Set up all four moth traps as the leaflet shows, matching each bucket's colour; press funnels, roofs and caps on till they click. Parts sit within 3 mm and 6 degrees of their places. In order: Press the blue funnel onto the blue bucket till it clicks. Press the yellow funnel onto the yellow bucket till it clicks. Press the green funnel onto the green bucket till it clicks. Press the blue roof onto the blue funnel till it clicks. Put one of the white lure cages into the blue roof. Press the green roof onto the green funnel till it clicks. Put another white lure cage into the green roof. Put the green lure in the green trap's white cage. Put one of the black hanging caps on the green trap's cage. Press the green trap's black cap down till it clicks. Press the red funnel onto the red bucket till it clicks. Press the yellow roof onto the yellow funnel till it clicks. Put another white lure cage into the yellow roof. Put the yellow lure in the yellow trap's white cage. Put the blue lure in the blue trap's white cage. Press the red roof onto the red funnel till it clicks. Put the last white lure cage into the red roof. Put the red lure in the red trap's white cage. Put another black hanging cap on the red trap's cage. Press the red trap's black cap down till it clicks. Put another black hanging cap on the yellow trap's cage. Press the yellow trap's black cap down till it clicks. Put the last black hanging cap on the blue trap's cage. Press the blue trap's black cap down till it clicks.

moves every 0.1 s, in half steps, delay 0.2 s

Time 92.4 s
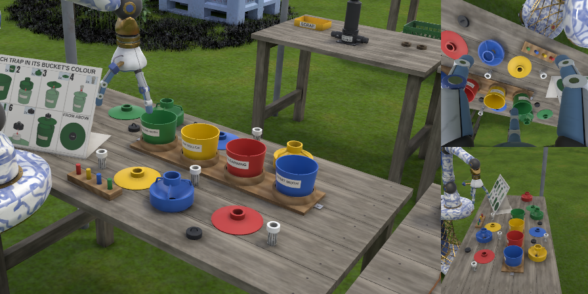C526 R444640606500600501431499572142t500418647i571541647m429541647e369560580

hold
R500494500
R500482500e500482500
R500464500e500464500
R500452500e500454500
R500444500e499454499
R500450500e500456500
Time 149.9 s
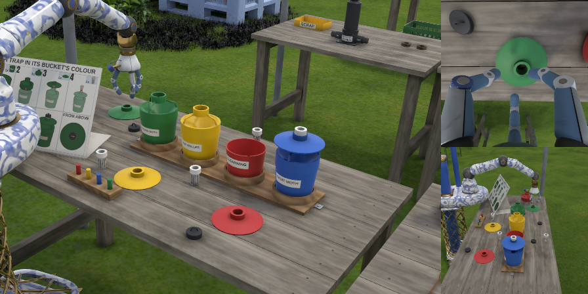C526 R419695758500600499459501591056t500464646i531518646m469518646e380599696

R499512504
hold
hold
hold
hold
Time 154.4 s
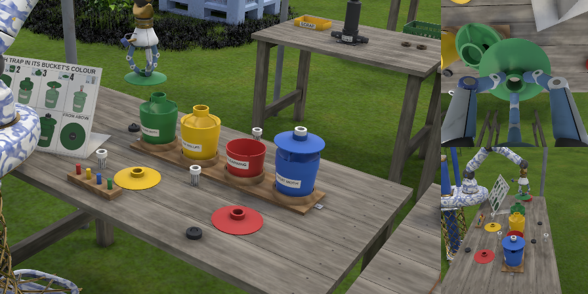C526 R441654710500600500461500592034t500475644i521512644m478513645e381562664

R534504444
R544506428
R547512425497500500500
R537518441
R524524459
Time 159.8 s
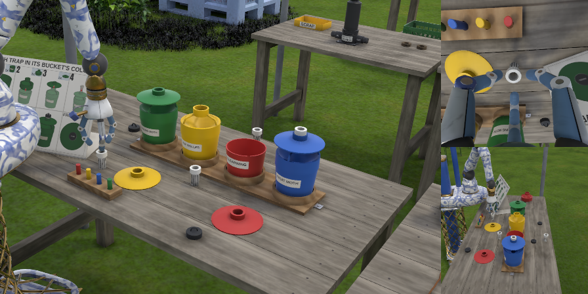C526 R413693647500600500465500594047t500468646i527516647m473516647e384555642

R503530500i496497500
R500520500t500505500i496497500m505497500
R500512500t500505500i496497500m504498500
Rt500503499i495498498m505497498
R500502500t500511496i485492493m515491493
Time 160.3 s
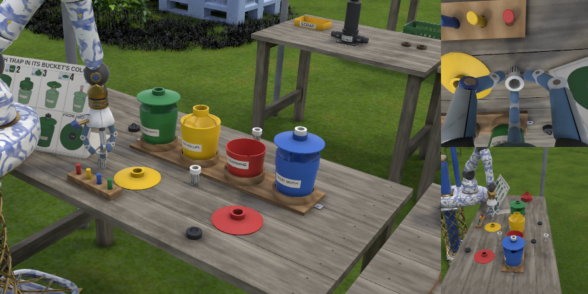C526 R414701647500600500465500594037t500474646i523513647m477513647e391560643

Rt500503499i496498498m504498498
R500498500t500511496i487493494m513493494
R500490500t500519491i477487487m524487486
R503480503t500525487i470483481m530483480
R510462510t500523488i472484482m528483481
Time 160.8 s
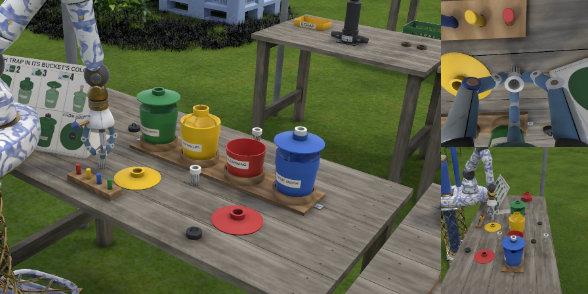C526 R414701647500600500465500594029t500477646i520511645m481511646e391560643

R517446517500498500500t500521490i474485484m526485484
R528430529t500519491i476487486m524486486e446468508
R538420539t500518491i477487487m523486486
R541416544t500517492i478488488m521487487
R543414544500498500500m521487488
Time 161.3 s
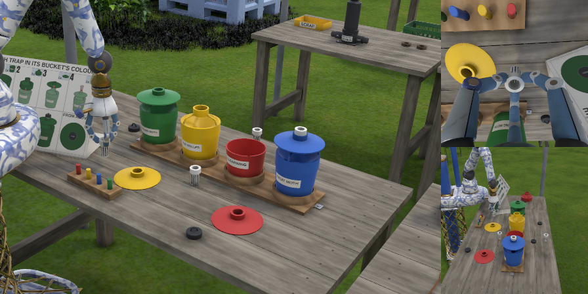C526 R417690651500600500464500593027t500479646i519510645m482511645e382554643

R546414544t500516493i479489489m520487489
R546414544
R546414547i480489489m520488489
R548416549500498500500
R553422551t500515493i481489490m519489489
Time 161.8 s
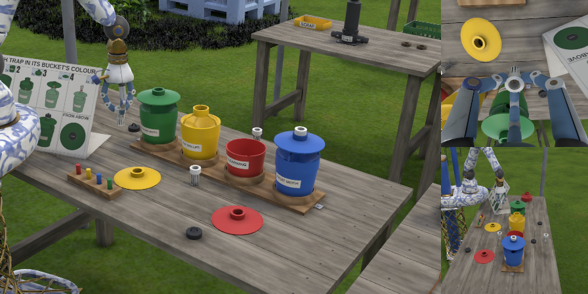C526 R429667663500600500463500593027t500478646i519511645m481511646e372549643

R557428556500498500500i482490491m519489490
R562444563500498500500t500514494m518489490
R566458567
R560478561500498500500
R550490551
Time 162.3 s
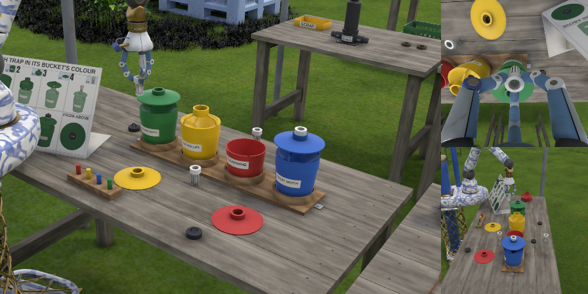C526 R442647677500600500462500592027t500478646i519511646m482511646e375551647

R534500534501498499500
R520506520
R510504510
R504502504i483490491m517489491
hold
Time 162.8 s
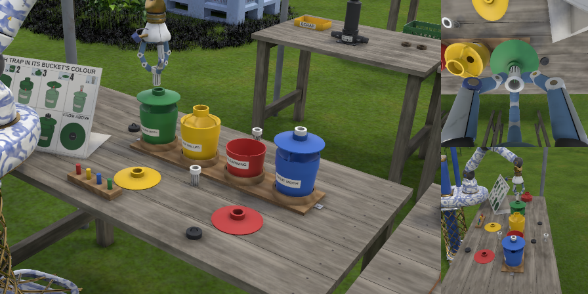C526 R453645688500600500460500592027t500478646i519511646m481511646e384558654

hold
hold
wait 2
R501504501i483491492
R504510501
R503514500
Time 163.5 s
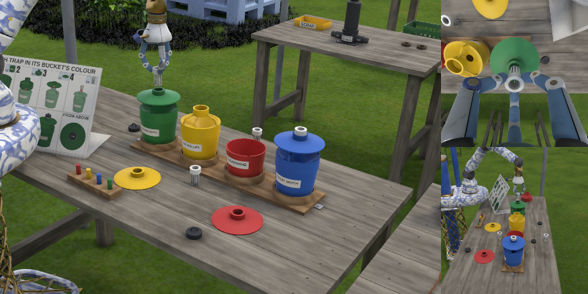C526 R454645689500600500460500592027t500478646i519510646m481511646e384559654

R500516500t500513494
R499520501
R500524500
R500530500
R500534500
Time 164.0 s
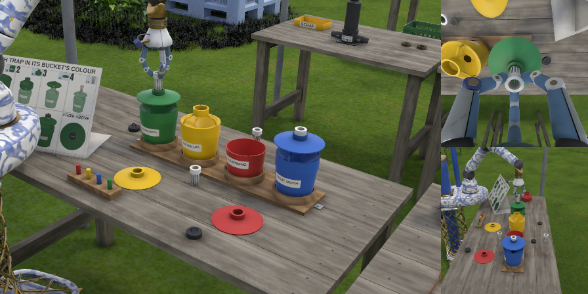C526 R454650689500600500460500592027t500478646i519511646m481511646e385560655

R500534500
R500530500t500510496i487493494m513492494
R500524500t500503498i496497498m504497498
R500516500t500499500i501500500m499500500
R500508500t500499500i501501500m499501500
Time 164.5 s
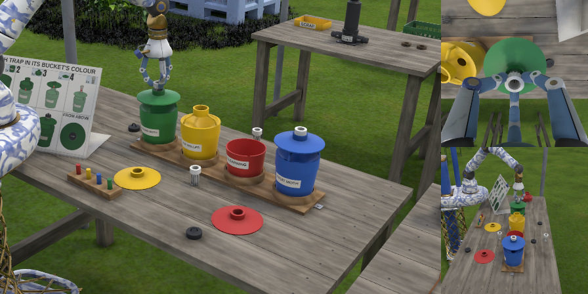C526 R454658689500600500460500592028t500478646i519511646m481511646e387562656

Rt500499500i501501500m499501500
Rt500498500i502501500m498501500
Rt500494500i505503500m495503500
Rt500493500i506504500m494504500
hold
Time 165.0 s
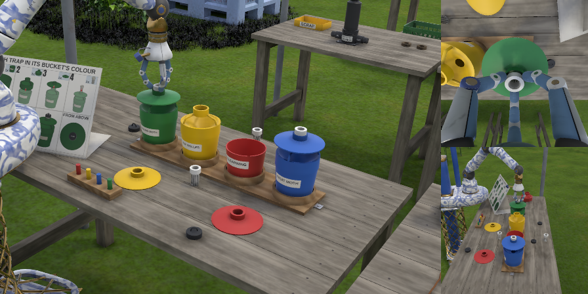C526 R454660689500600500460500592034t500475646i522512646m479512646e388563657

Rm497502500
R500498500
R500488500
R499476499m499500500
R497458494
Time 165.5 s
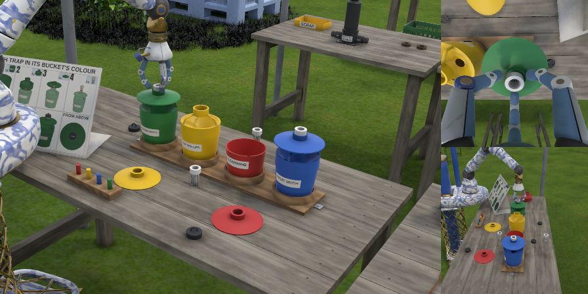C526 R454659689500600500460500592047t500469646i527516646m473516646e388563657

R496444487
R490448467500498500500
R481466446t500501500i498499500m502499500
R472488421499496501500t500507500i494496500m507496500
R466508405499494501500t500503500i497498499m504498499
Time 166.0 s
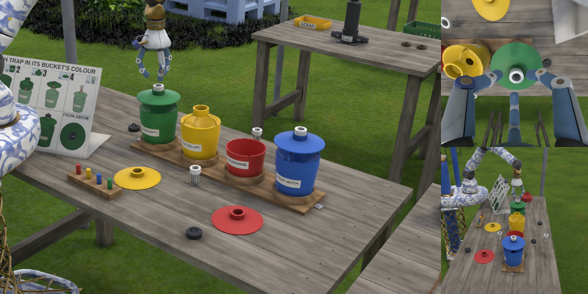C526 R453648684501600500460500591047t500469646i527516646m472516646e384558653

R466530399500494503500t500514495i482489492m519489492
R467544404501494501500t500502500i498499500m502499500
R467556406500496500500t500502501i499500502m501500502
R465558408497496500500t500498503i503502504m496502504
R465558408499494501500t500501500i498499500m503499500
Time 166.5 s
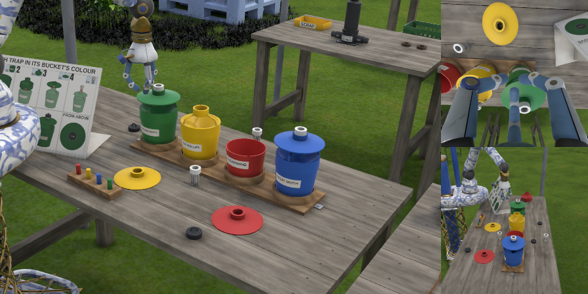C526 R445654660500600501455499589024t500478644i517509644m484509644e377551642

R467558409499494501500t500517492i478487488m523487487
R468560408499496501500t500501500i500500501m500500501
R468560408500496500500t500506498i492495496m508495496
R467558409500494500500t500492505i511506506m488507506
R467558409
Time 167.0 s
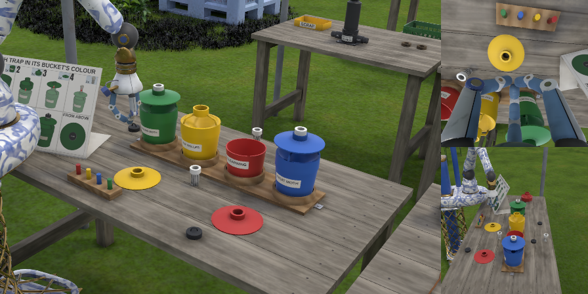C526 R436670636500600500452500587009t500484643i510506643m491505643e378550635

R467558409497496500500
R468558413497494500500
R475558429i501501500
R482554448500498500500e538526471
R489542472e530522482
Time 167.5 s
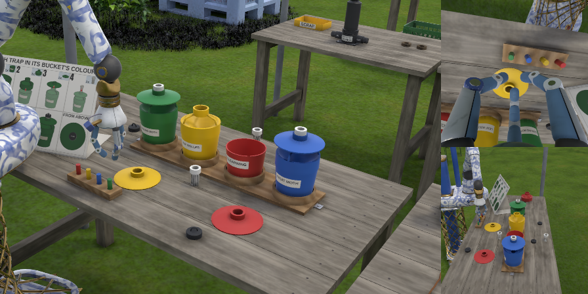C526 R428686612500600500447500585026t500479647i518510647m482511647e385554624

R494528486
R497514494
hold
hold
hold
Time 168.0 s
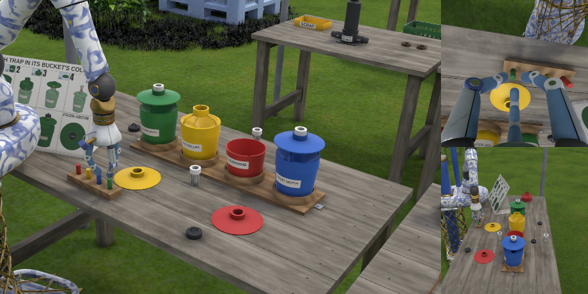C526 R426694606500600500447500585027t500479647i518510647m481511647e392559619

hold
R506516503500496500500
R510532504500494500500t500504500i498499500m503498500
R508536503500492500500t500506500i496498500m505497500
R503530503500492500500t500506500i496498500
R500522503t500506500i496498500m505497500
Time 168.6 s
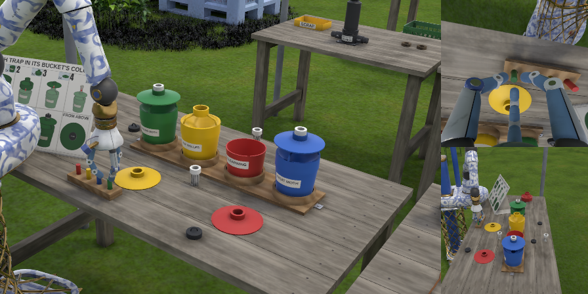C526 R427699607500600500445500583024t500480647i518510647m482510647e395561618

R500514500i495497500m504498500
Rt500504498i496497498m505497498
Rt500512494i486492492m514492492
Rt500517491i480489487m521488486
R500498500t500514493i483491490m517490489
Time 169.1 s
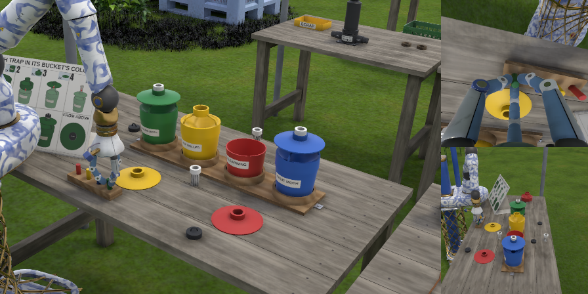C526 R427703607500600500442500582011t500487647i512507646m488507647e399565617

R500490500
R501478501t500512494i485491491m516491490
R503460506t500511494m515491491
R506442514t500510495i486492492m514492492
R512432538i487492493
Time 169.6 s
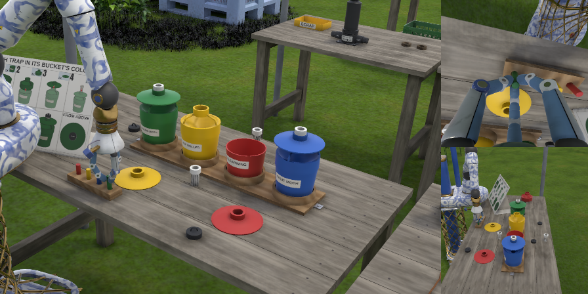C526 R428700607500600500442500582008t500489646i512507646m489506646e397563617

R519432562m513492492
R526436578500502500500t500509495i488493493m513493492
R529438584m512493493
R530438585t500508496i489494494
R530438585
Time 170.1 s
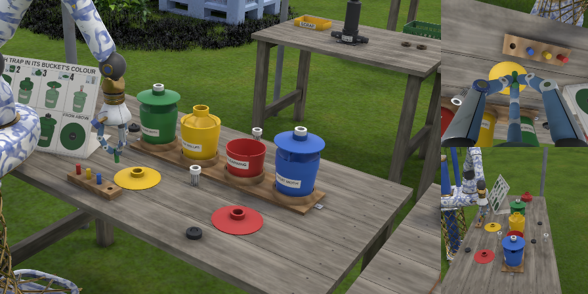C526 R432683621500600500443500582009t500489646i512507646m489506646e386554627

R529440587t500509495i487493493
R529442587500502500500
R530442585
R530440585t500510495m513493492
R529440584t500511494i486492491m515492491
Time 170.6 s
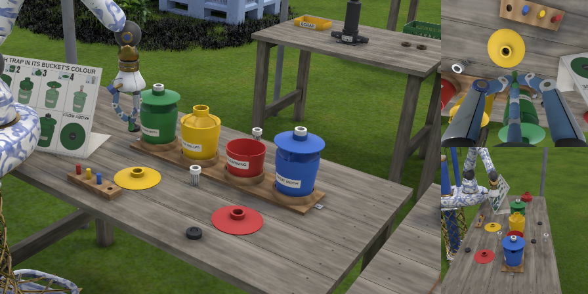C526 R439667644500600499444501583009t500489646i512507646m489506646e379551636

R529440587i485491491
R529440587
R529442587501502499500t500512494i484491491m516491490
R530446588i484491490e512516538
R530456588
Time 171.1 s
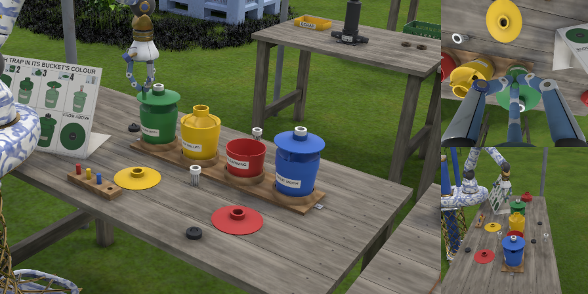C526 R447650667500600499444500583008t500489646i512506646m489506646e378551643

R526478581
R523498567i485491491
R517510545
R508512526t500511494i485492491m515492491
R504506510
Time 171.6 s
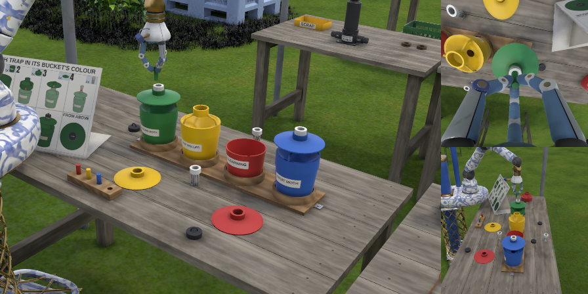C526 R453644687500600500444500583008t500489646i511506646m489506646e383557652

hold
R500500500
hold
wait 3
R500506500499502504500
R503510500496502507500
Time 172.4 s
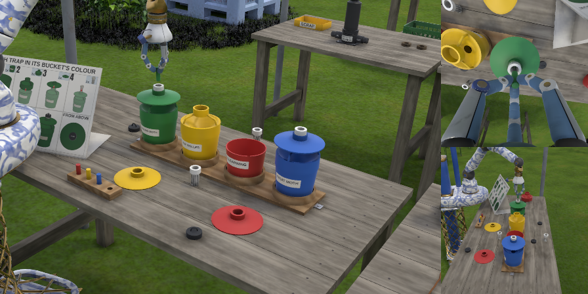C526 R454645689500600500444500583008t500489646i511507646m489506646e384559654

R503516500
R500518500
R500520500
R500522500
R500524500
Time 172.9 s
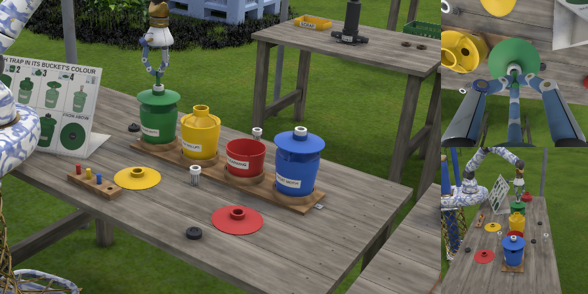C526 R454649689497600498445500584008t500489646i511507646m489506646e387561655

R500524500t500508496i489494494m512494493
R500520500t500503499i496498498m504498498
R500516500t500499500i501500500m499500500
R500508500t500499500i501501500m499501500
Rt500498500i501501500m499501500
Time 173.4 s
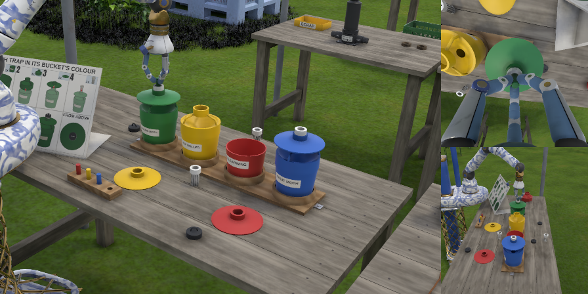C526 R454655689497600498445500584010t500488646i512507646m489507646e388563656

Rt500498500i502501500m498501500
Rt500494500i505503500m495503500
Rt500493500i505503500m495503500
hold
Rt500497500
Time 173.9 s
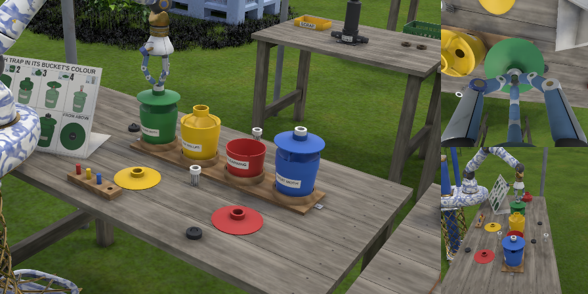C526 R454655689497600498445500584019t500483646i516509646m485509646e388563657

Rm499501500
Rt500499500
R500498500t500497500i502501500m497502500
R497490503500498500500t500491500i507504500m492504500
R491482508t500486500i512507500m488507500
R477476528500496500500
R463478548500494500500
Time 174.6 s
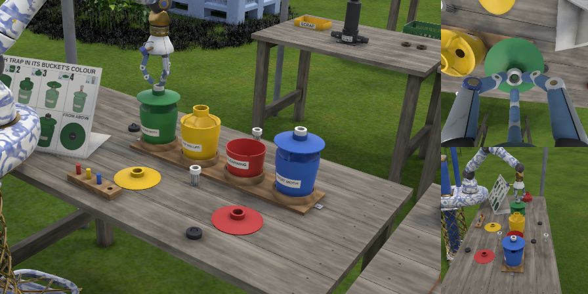C526 R454655689497600498445500583032t500476646i520512646m480512646e388563656

R447492566501492499500
R437508579501490499500
R434530581501490499500
R437552579501490499500
R446572567501492499500
